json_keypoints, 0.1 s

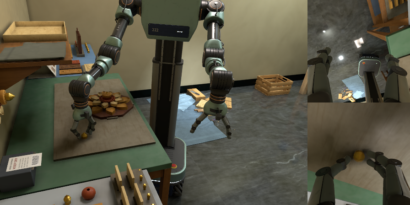R 607 -335 39, 0 0 -100, -83 56 0, 38, tips 0 -28 146, 12 27 147, -12 27 146. L 656 237 160, 0 0 -100, 0 -100 0, 126, tips 0 75 145, 12 -74 147, -12 -74 147. Base. Camera 1506 77 720, -88 -9 -47, -13 99 5
{"right": {"points": [606.6, -335.2, 158.8, 631.1, -351.4, 38.9, 582.6, -319.0, 38.8], "thumb": [0.0, -28.2, 145.7], "index": [11.5, 27.3, 146.6], "middle": [-11.5, 27.0, 146.5]}, "left": {"points": [656.3, 236.8, 280.4, 656.1, 163.9, 160.3, 656.0, 310.0, 160.5], "thumb": [0.0, 75.1, 145.4], "index": [11.5, -74.1, 146.5], "middle": [-11.5, -74.1, 146.5]}, "base": [0.0, 0.0, 0.000]}

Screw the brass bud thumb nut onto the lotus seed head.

{"right": {"points": [606.0, -335.0, 148.2, 630.5, -351.3, 28.3, 582.1, -318.9, 28.2], "thumb": [0.0, -28.2, 144.9], "index": [11.5, 27.4, 146.5], "middle": [-11.5, 27.2, 147.2]}, "left": {"points": [656.5, 236.9, 280.1, 656.3, 163.9, 160.0, 656.2, 310.0, 160.1]}}
